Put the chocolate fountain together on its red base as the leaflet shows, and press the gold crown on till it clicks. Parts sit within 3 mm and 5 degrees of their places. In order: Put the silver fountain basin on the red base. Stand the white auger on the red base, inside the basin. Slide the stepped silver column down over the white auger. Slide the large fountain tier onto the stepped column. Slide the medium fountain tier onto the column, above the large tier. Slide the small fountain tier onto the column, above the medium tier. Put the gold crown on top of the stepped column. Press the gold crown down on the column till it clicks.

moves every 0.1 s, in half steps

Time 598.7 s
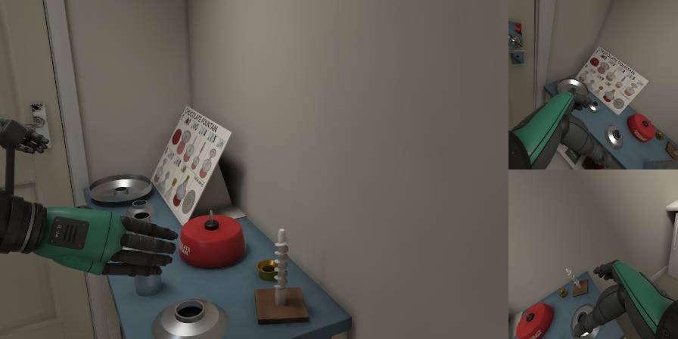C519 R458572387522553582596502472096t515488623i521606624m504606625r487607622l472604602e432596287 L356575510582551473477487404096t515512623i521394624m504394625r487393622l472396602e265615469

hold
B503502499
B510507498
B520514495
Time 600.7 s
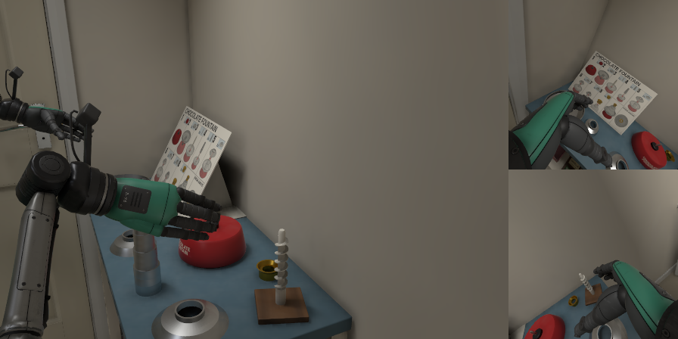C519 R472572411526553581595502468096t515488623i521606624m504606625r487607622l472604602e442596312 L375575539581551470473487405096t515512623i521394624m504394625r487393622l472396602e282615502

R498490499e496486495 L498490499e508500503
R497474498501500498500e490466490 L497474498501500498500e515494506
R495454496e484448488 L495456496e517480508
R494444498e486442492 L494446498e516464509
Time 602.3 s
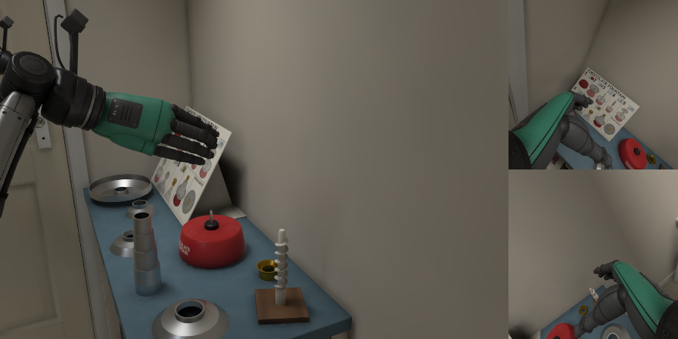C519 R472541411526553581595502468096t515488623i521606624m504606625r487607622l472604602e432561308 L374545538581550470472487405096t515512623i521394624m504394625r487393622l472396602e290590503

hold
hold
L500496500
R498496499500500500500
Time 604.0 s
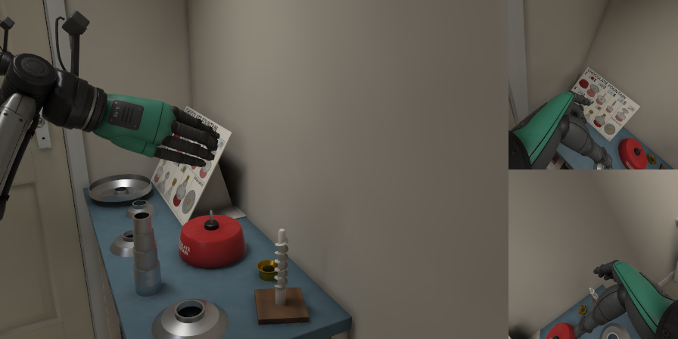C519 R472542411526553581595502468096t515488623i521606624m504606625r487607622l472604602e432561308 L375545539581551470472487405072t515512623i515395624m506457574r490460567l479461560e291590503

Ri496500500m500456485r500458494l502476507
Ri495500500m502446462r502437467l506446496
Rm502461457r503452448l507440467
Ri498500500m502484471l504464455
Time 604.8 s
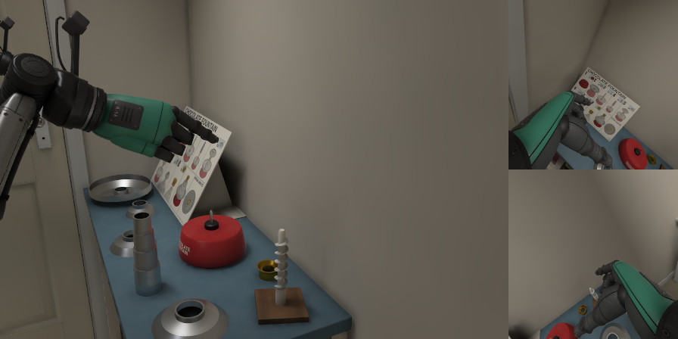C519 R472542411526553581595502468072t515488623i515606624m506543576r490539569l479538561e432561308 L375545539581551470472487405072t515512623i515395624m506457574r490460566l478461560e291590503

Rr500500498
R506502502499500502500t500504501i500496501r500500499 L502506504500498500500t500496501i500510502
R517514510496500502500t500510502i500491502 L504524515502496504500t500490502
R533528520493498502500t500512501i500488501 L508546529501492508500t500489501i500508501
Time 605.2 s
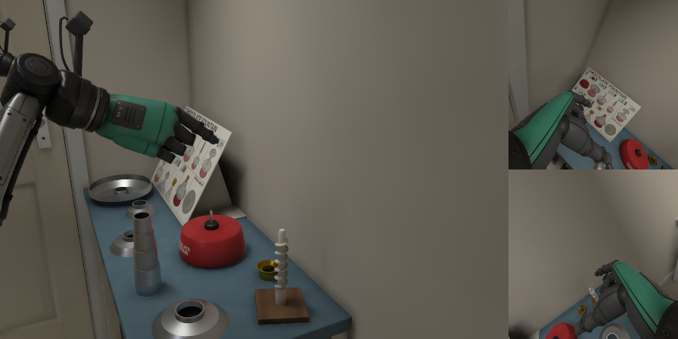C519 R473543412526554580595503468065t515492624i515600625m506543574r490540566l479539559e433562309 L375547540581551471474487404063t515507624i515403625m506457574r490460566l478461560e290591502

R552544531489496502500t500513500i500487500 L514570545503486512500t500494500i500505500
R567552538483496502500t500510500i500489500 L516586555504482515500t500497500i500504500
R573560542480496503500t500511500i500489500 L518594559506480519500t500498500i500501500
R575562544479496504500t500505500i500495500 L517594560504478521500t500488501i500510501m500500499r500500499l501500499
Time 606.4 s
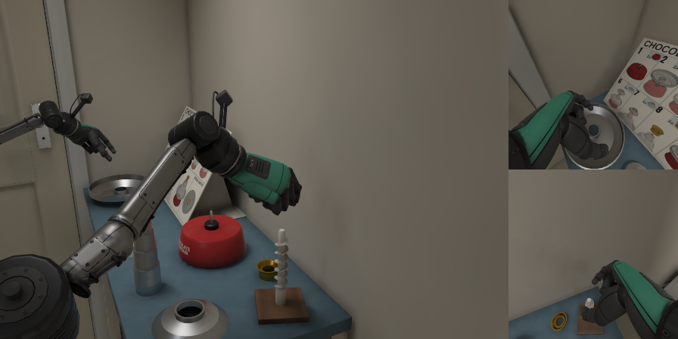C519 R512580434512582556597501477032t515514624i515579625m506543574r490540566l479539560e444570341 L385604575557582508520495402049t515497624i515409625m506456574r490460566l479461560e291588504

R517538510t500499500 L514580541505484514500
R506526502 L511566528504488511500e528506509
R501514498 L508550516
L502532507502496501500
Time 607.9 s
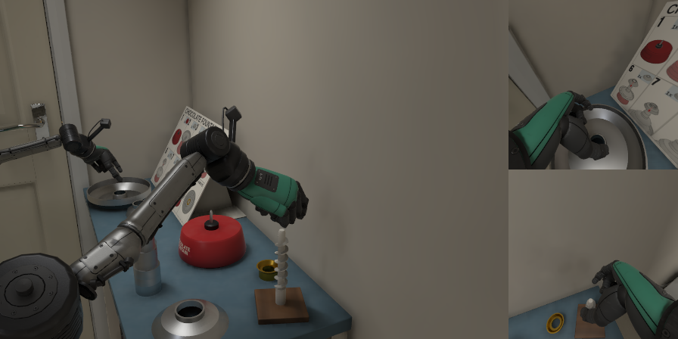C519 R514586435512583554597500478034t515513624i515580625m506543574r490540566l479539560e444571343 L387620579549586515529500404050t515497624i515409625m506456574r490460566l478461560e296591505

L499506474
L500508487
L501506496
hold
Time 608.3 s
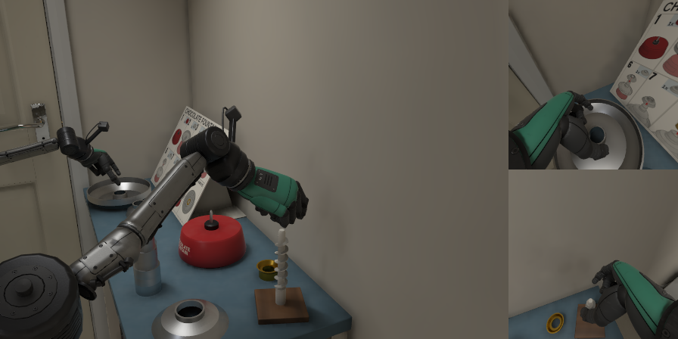C519 R514586435512583554597500478034t515513624i515580625m506543574r490540566l479539560e444571343 L387621575549586515529500404050t515497624i515409625m506456574r490460566l478461560e295592504

hold
hold
L500512500500500503500t500495500i500507500
L500528500
L500544500t500495500i500507500
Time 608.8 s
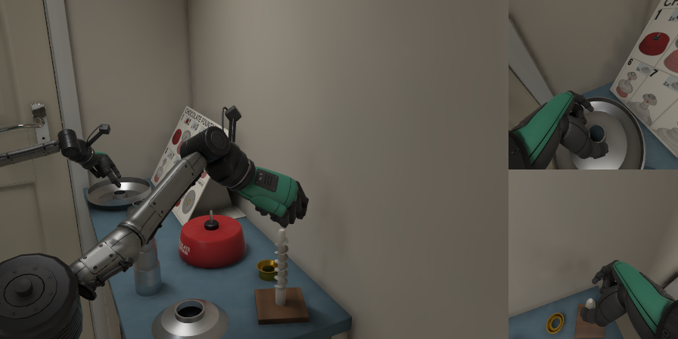C519 R514586435512583554597500478034t515513624i515580625m506543574r490540566l479539560e444571343 L387623575548586515529500404045t515495624i516413625m506456574r490460566l478461560e295593503

L500548500t500496500i500506500e500510493
L498548499t500496500i500506500
L498542499t500496500i500505500
L498532499t500496500i500505500
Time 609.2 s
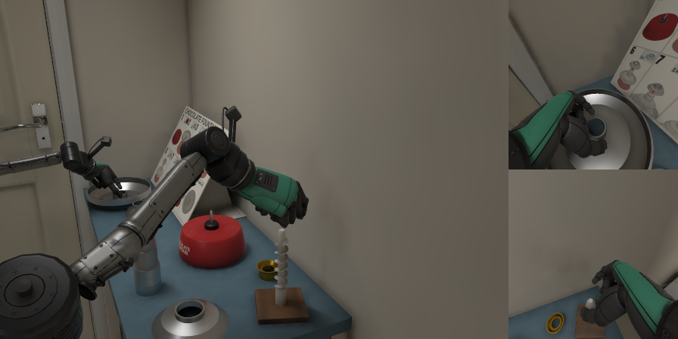C519 R514586435512583554597500478034t515513624i515580625m506543574r490540566l479539560e444571343 L387633575548586515529501404035t515489624i516421625m506456574r490460566l478461560e296595502

L500520500t500496500i500504500
Lt500496500i500504500
Lt500496500i500504500
Lt500496500i500499500
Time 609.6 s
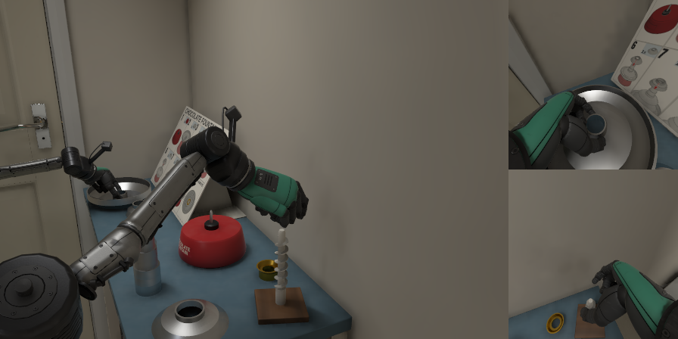C519 R514586435512583554597500478034t515513624i515580625m506543574r490540566l479539560e444571343 L387636575548586515529501404028t515484625i515425625m506456574r490460566l478461560e296596501

Lt500499500i499500500
Lt501487498i501513498m500500499r500499498l500500499
Lt502473494i503526493m500500497r500500497l501500497
Lt503465489i505534488r500500497
Lm500500497r500500497l501499497
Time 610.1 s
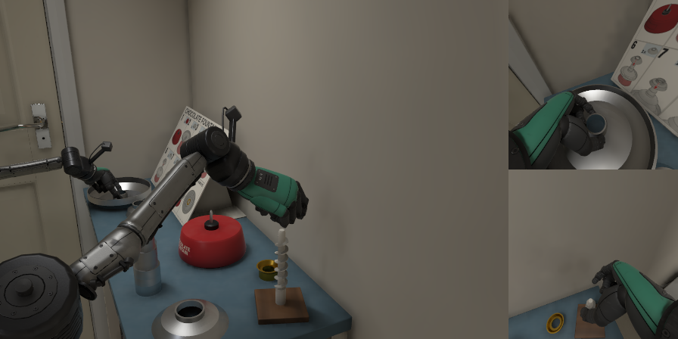C519 R514586435512583554597500478034t515513624i515580625m506543574r490540566l479539560e444571343 L387636575548586515529501404025t516481624i519427625m506456571r490460563l479461557e296596501

Lt503465489i503534488m500500497r500500497
Li499535487m500500497r500500497l501500498
Lt503466489i495535486m500500497r500500497l500500498
L497502500
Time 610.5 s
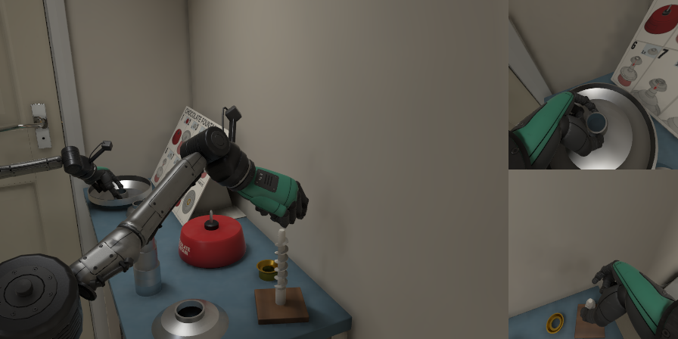C519 R514586435512583554597500478034t515513624i515580625m506543574r490540566l479539560e444571342 L387636575548586515529500404023t514480624i524426626m506456568r490460560l479460554e296596501

L497500500t508467490i497537486m500500497r500499497l500500498
L497498500500500500500t509466489i506535488m500500497l500499498
L500498500
Lt504464488m500499498r500499499l500499499
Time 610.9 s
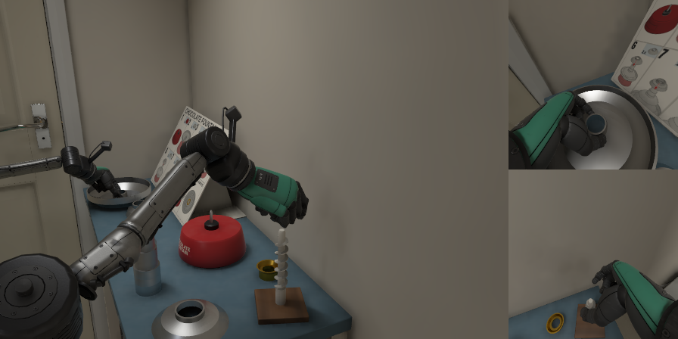C519 R514586435512583554597500478034t515513624i515580625m506543574r490540566l479539560e444571343 L386636575548586515529500404025t518482624i514427625m506456564r490459557l478459552e296596501

hold
L500488497
L500468497500502500500t502464489r499499499l500499499
L504450481500506500500
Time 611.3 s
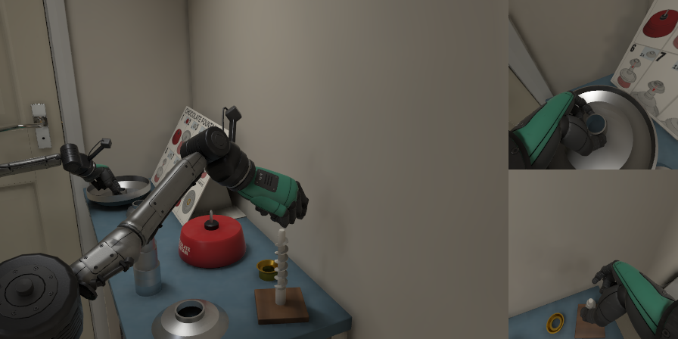C519 R514586435512583554597500478034t515513624i515580625m506543574r490540566l479539560e444571343 L386632575548586515528501404025t518481624i514427625m506455563r490458556l478458551e295595501

L511442456500510500500t501465489r499499499
L521444428500514500500e482484504
L532446411500516500500e488488503
L542450404500518500500e499494504
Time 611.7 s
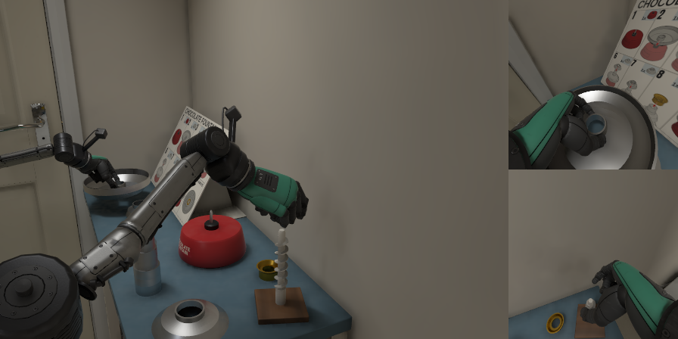C519 R514586435512583554597500478034t515513624i515580625m506543574r490540566l479539560e444571343 L391622560549586510519501402025t517481624i514427625m506455563r489457556l478458551e292592502

L549454404500518500500e512498507
L557456408498520499500t501465488e524502511
L563458410498522499500e536504512
L567460410500522500500
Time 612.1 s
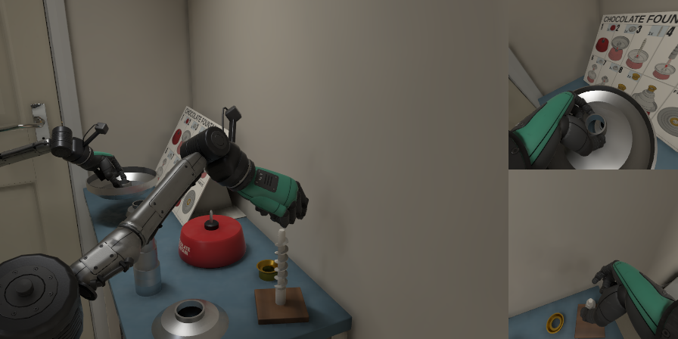C519 R514586435512583554597500478034t515513624i515580625m506543574r490540566l479539560e444571343 L403614542550586503506500400025t516481624i514427625m506455563r489457556l478458551e296593504

L572462414500522500500
L575464416500524500500
L579466422498524499500
L582466424498524499500t501465489i506535487
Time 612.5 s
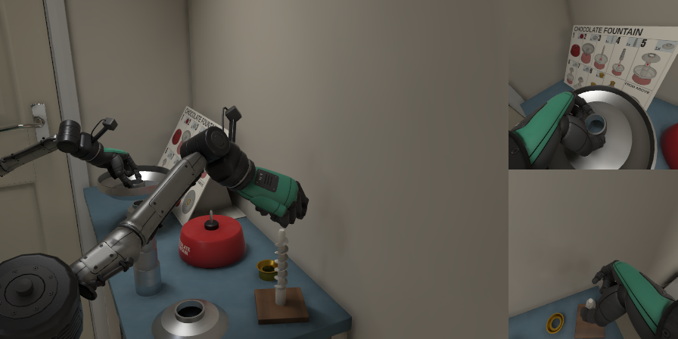C519 R514586435512583554597500477034t515513624i515580625m506543574r490540566l479539560e444571343 L419607525550587495490500400025t516481624i514427625m506455563r489457556l478458551e310596505

L585468426500522500500
L590472430501522498500
L593474432501522498500e593502490
L595478436498522499500e592496487
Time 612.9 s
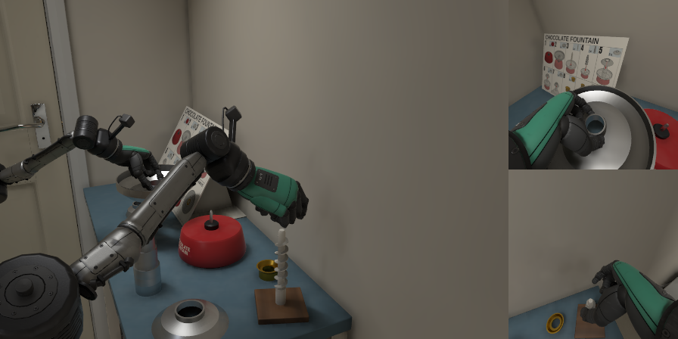C519 R514586435512583554597500477034t515513624i515580625m506543574r490540566l479539560e444571343 L437602511548587488475501403025t514481624i514427625m506455563r489457556l478458551e328599503

L596478439498522499500e593492482
L599484442498520499500e591490476
L602488447501518498500
L603496452501518498500
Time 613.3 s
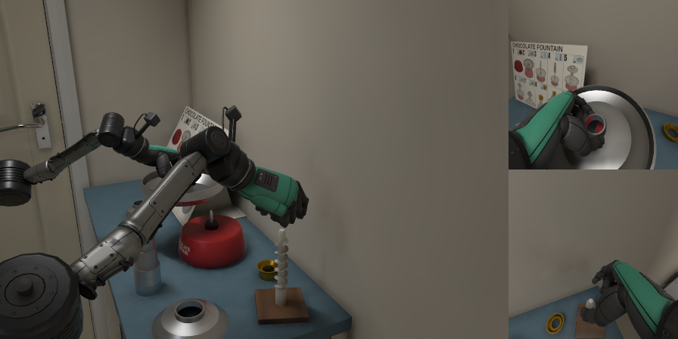C519 R514586435512583554597500477034t515513624i515580625m506543574r490540566l479539560e444571343 L457600499546587481462500408025t514481624i514427625m506455563r489457556l478458551e347597499

L601508456501516498500
L582524467498514499500
L552542481498510499500
L521550496498506499500
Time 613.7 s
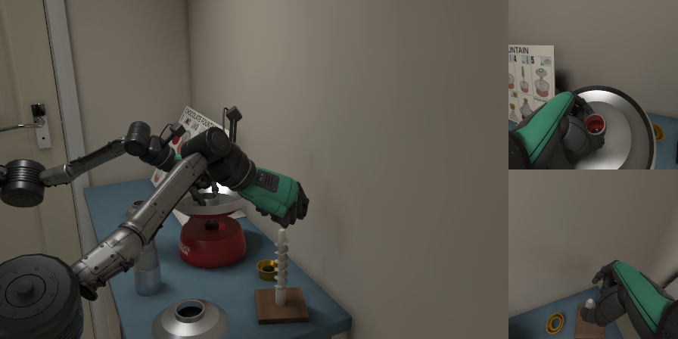C519 R514586435512583554597501478034t515513624i515580625m506543574r490540566l479539560e444571343 L472605493544587477453500412025t514481624i514427625m506455563r489457556l478458551e359594492

L504548501
L499532502
L499516502
hold
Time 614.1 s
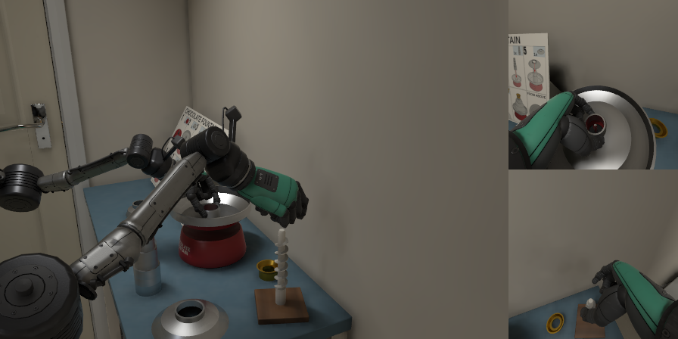C519 R514586435512583554597500478034t515513624i515580625m506543574r490540566l479539560e444571343 L472611493544587476453500412025t514481624i514427625m506455563r489457556l478458551e358597491

L499500502
hold
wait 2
L498500499
L498504499
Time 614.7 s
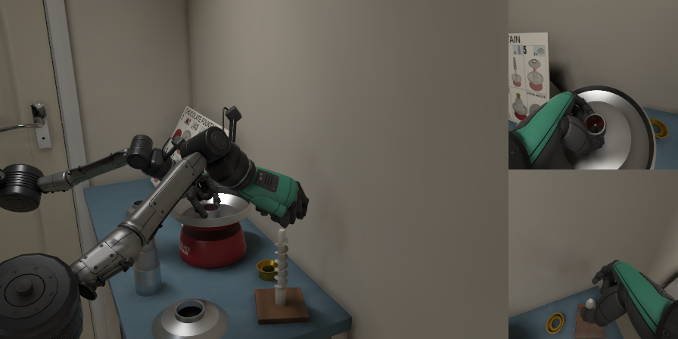C519 R514586435512583554597500478034t515513624i515580625m506543574r490540566l479539560e444571343 L472612494544586476453500412025t514481624i514427625m506455563r489457556l478458551e357597491

L498506499501500498500
L500508500
L499508502
L499510502
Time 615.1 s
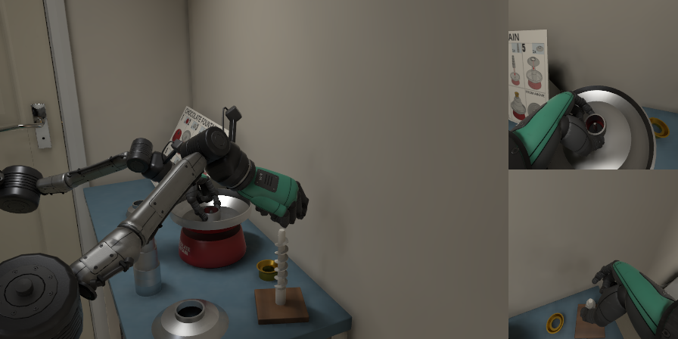C519 R514586435512583554597500478034t515513624i515580625m506543574r490540566l479539560e444571343 L472614494545586477453501412025t514481624i514427625m506455563r489457556l478458551e357598491

L497510500
L498510499
L498508499
L500506500
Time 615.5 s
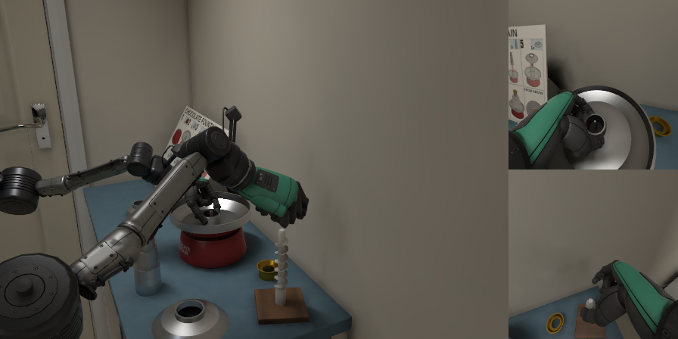C519 R514586435512583554597500478034t515513624i515580625m506543574r490540566l479539560e444571343 L472616494545586477453501412025t514481624i514427625m506455563r489457556l478458551e356599491

L500508500e496498505
L500508500
L500508500
L498506499
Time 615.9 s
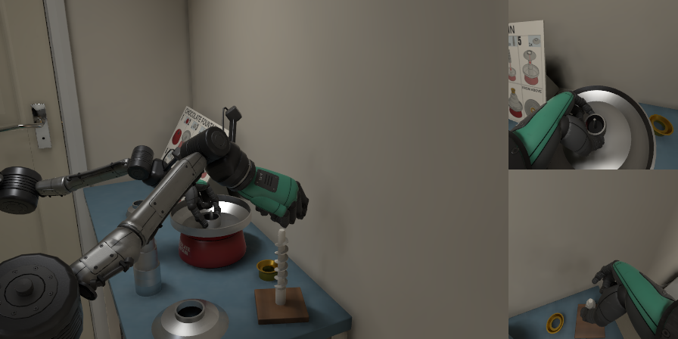C519 R514586435512583554597500478034t515513624i515580625m506543574r490540566l479539560e444571343 L472618494545586477453501412025t514481624i514427625m506455563r489457556l478458551e356598491

L498506499
hold
hold
R500516500t500503500i500497500 Lt503473493i504527492
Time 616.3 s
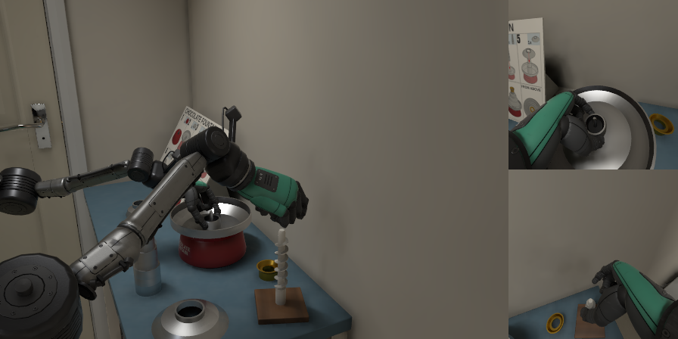C519 R514586435512583554597500478034t515513624i515580625m506543574r490540566l479539560e444571343 L472619494545586477453501412025t514481624i514427625m506455563r489457556l478458551e356599491

R500534500t500505500i500495500 L500498500t501491499i501509499
R501554498t500505500i500495500 Lt500501500i500499500
R501558498t500504500i500495500 Lt500501500i500499500
R500558500t500504500i500495500 Lt500501500i500499500
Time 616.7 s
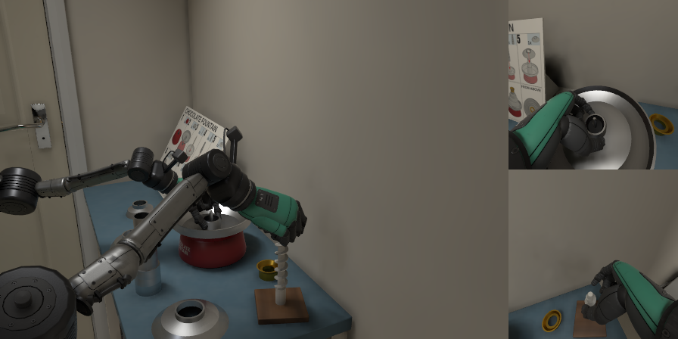C519 R514597435512583554597501478025t515519624i515574625m506543574r490540566l479539560e443574341 L472619494545586477453501412029t514484624i514425625m506455563r489457556l478458551e356599491

R500550500t500504500i500495500 Lt500501500i500498500
R499536502t500504500i500495500 Lt500506500i500495500m500500502r500501502l500501501
R500522500t500504500i500495500 Lt501510500i501489500m500501506r501503503
R500510500t500505500i500495500 Lt501508500i501491500m500500506r500501506l501502505
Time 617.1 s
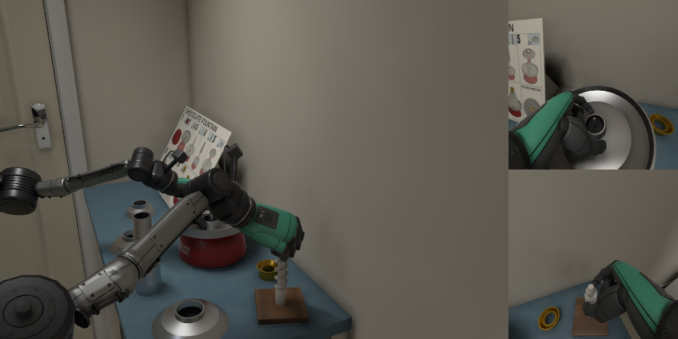C519 R514603435512583554597500478017t515524625i515568626m506543574r490540566l479539560e442577341 L472619494545586477453501412040t514491625i515416626m506456567r490460558l478459552e356599491

Rt500505500i500495500 Lt501503500i501496500m500500506r500501504l501501503
Rt500505500i500495500 Lm500500505l501501506
Rt500505500i500494500 Lm500501504r500500502
Rt500503499i500496499r500500499 Lr500500502
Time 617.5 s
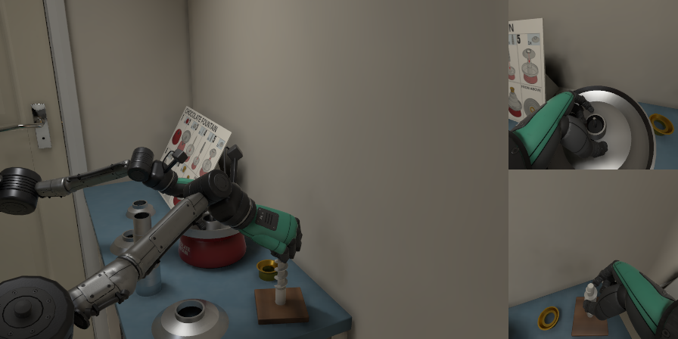C519 R514604435512583554597500478012t515527625i515564626m506543574r490540566l479539560e442577341 L472619494545586477453501412042t515493625i515414626m506457573r490460562l479461558e356599491

Rt500509497i501491497m500500498r500500498l500500498 Lm500500501r500500502
Rt501514495i502487495m500500497r500500497 Lr500500502l500500501
Rt501515496i502487496m500500497r500500497l501500497 Lr500500502
Rt501515496i502486496m500500497r500500497 Lr500500502
Rm500500497r500500497l501500498
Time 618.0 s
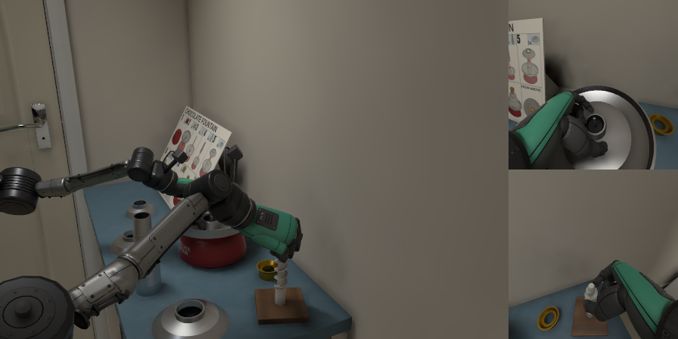C519 R514604435512583554597500478011t515528624i515563625m506544572r490540563l479539557e442577341 L472619494545586477453501412042t515493625i515414626m506456574r490460565l478461559e356599491

Rm500500497r500500497l500500498
Rm500500497r500500497l500500498
R500496500 L498496499t500501500
R500482500m500500497r500501497l500501498 L498480499t500496500i500505500
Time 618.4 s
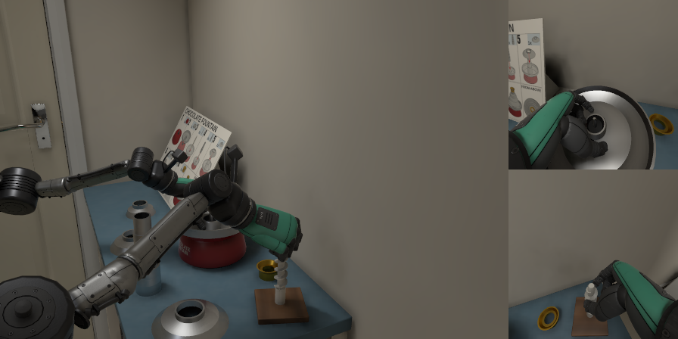C519 R515603435512583554597500478011t515528624i515563625m506544567r491540559l479540554e442577341 L472619493545586477453501412042t515493625i515415626m506456574r490460566l478461559e356599491

R498466499 L496460499t500499500i499500500
R497446500m500500497r499501498l500501498 L483440500i500499500
R495436504 L464432501
R484434521500496500500 L443426500i500499500
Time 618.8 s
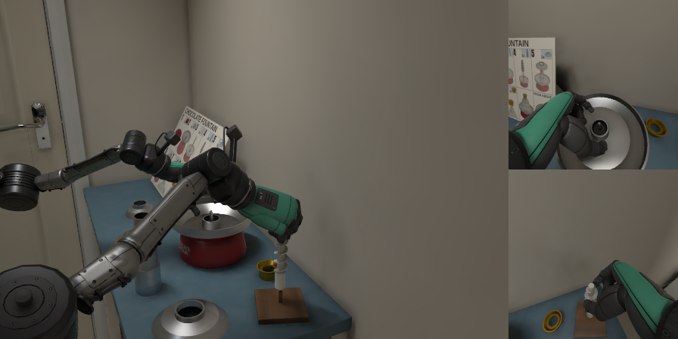C519 R514593436512583554597500478011t515528624i515563625m506544564r490541557l479541552e443574342 L468607493545586477453501412041t515491625i515415626m506456574r490460566l478461559e355597493

R471442538500492500500m500501499r500502499l500501499 L428424499e465492534
R455448564500488500500 L418428499
R443448580500484500500e508490553 L416430499
R436452589500482500500e504490561 L416440499
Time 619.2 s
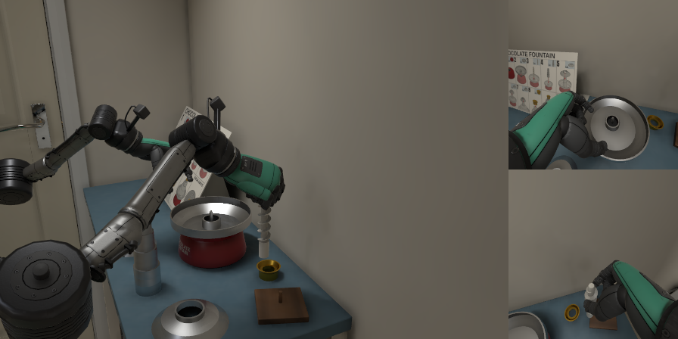C519 R505582449507583555599501487011t515528624i515563625m506545563r490543556l478542551e445571349 L452592493545586477453501412041t515492625i515415626m506456574r490460566l478461559e348596499

R434456591500480500500 L418448499
R433460592501480498500 L430464497
R432464594500480500500 L442482497
R432466594500480500500 L466504499
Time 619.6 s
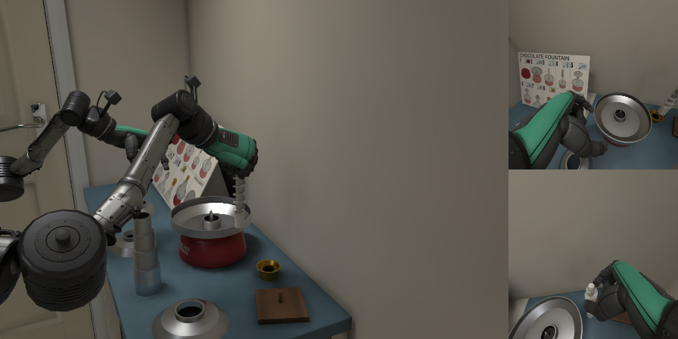C519 R491575467499583556600500500011t515528624i515563625m506545563r490543556l478542551e445568362 L439586493545586477453501412041t515492625i515415626m506456574r490460566l478461559e340595503

R432466594500480500500 L484516501
R433472592500480500500 L497516500
R437480588500482500500 L500508500
R446494575501486498500
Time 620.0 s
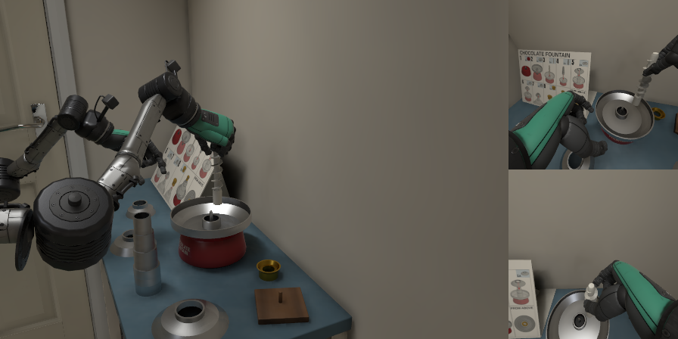C519 R479570484493583555599501512011t515528624i515563625m506545563r490543556l478542551e443563376 L438589493545586477453501412041t515492625i515415626m506456574r490460566l478461559e337597503

R458506556503492500500e492476534
R476522532502496501500e500478510
R492526511e502490497
R500522500
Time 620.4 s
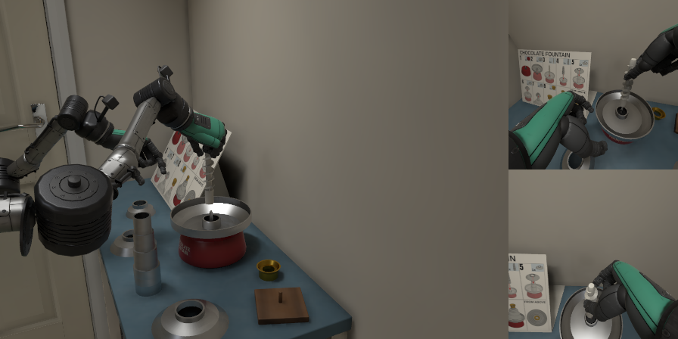C519 R473574492491583555599500516011t515528624i515563625m506545563r490543556l478542551e442559380 L438589493545586477453500412041t515492625i515415626m506456574r490460566l478461559e337597503

hold
hold
hold
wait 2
R501502498
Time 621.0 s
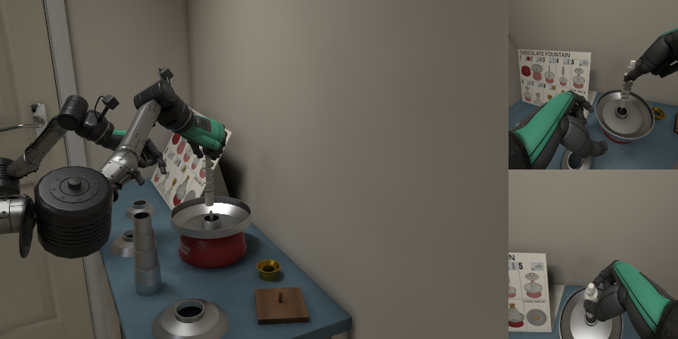C519 R473575492491583555599501516011t515528624i515563625m506545563r490543556l478542551e442560380 L438589493545586477453500412041t515492625i515415626m506456574r490460566l478461559e337597503

R501506498498500499500
R502508497
R502508497500500497500
R502508497500500497500
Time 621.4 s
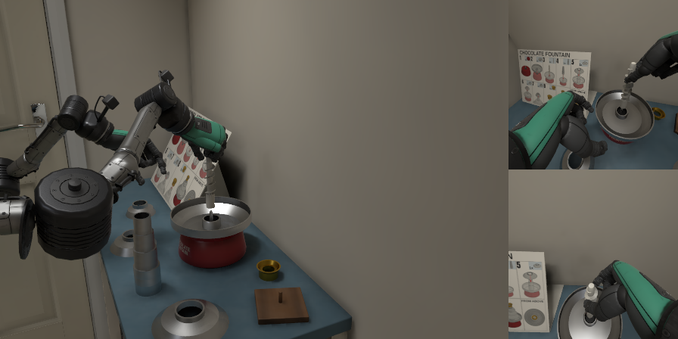C519 R474576491491583555599500516011t515528624i515563625m506545563r490543556l478542551e442560379 L438589493545586477453500412041t515492625i515415626m506456574r490460566l478461559e337597503

R498510499
R498510499
R500510500
R500510500
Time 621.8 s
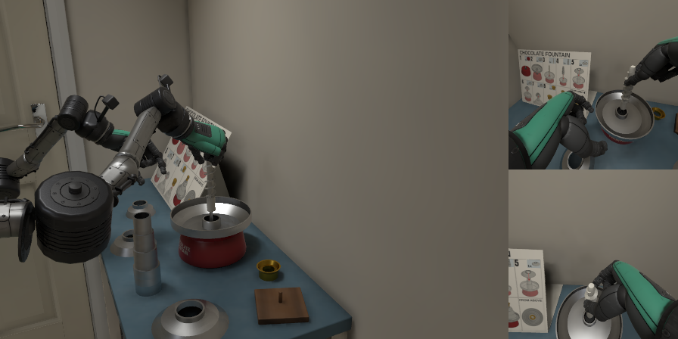C519 R474578491492584554599499516011t515528624i515563625m506545563r490543556l478542551e442561379 L438589493545586477453500412041t515492625i515415626m506456574r490460566l478461559e337597503

R500510500
R498510499
R500508500
R500510500
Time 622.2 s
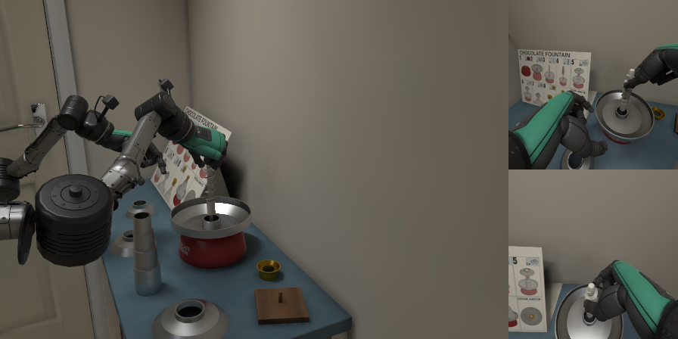C519 R474581491492584554599499516011t515528624i515563625m506545563r490543556l478542551e442562379 L438589493545586477453500412041t515492625i515415626m506456574r490460566l478461559e337597503

R500510500
R498510499
R498510499
R500510500
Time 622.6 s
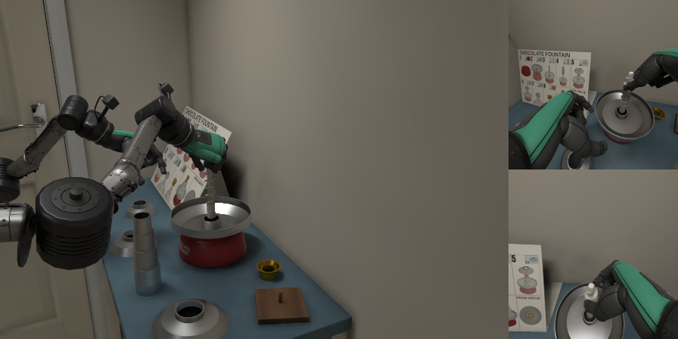C519 R474582491492584554599499516011t515528624i515563625m506545563r490543556l478542551e442563378 L438589493545586477453500412041t515492625i515415626m506456574r490460566l478461559e337597503

R501510498
R500510500
R498510499
R500510500
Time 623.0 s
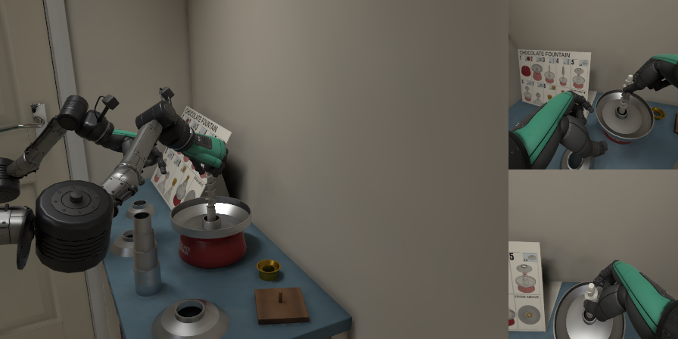C519 R474585491492584554599499516011t515528624i515563625m506545563r490543556l478542551e442564378 L438589493545586477453500412041t515492625i515415626m506456574r490460566l478461559e337597503

R500510500
R500508500
hold
hold
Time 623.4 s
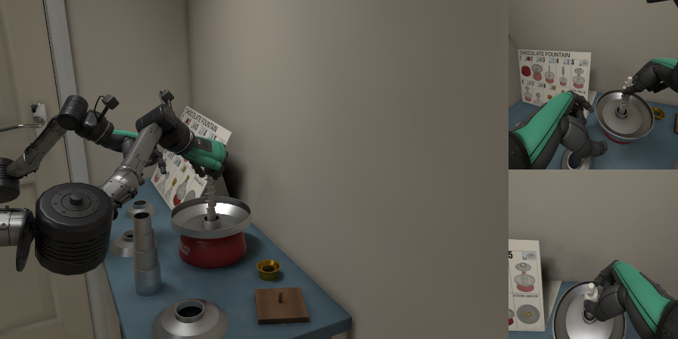C519 R474586491492584554599499516011t515528624i515563625m506545563r490543556l478542551e442565378 L438589493545586477453500412041t515492625i515415626m506456574r490460566l478461559e337597503

R500500500t502511498i502489497
R500498500t501504499i501496499
Rt500499500i500501500
Rt499499500
Rt499498500i499502500
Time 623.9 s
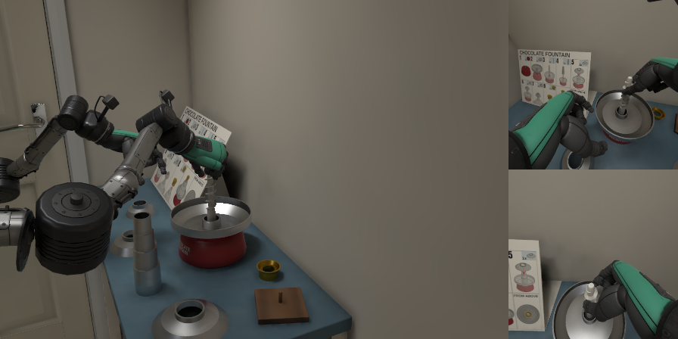C519 R474586491492584554599499516014t515526624i515565626m506545563r490543556l478542551e442565378 L438589493545586477453500412041t515492625i515415626m506456574r490460566l478461559e337597503

Rt500498500i500502500
Rt500495500i500506500m500500502r500499501l500499501
Rt500492500i500509500m500501504r500497503l500500503
Rt500494500m500500506r500498506l500498505
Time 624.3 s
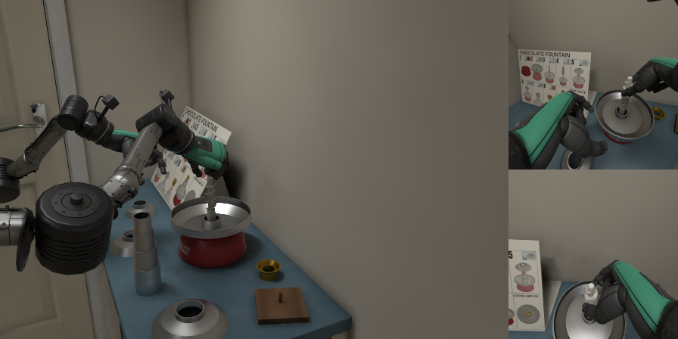C519 R474586491492584554599499516024t515520624i515573626m506545566r490540558l478541553e442565378 L438589493545586477453500412041t515492625i515415626m506456574r490460566l478461559e337597503

Rm500500506l500499503
Rm500499505r500500503l501498504
R502492491t500497500i500503500m500499504r500500502
R502478477t500491500i500509500m500499503r500500502l501499503
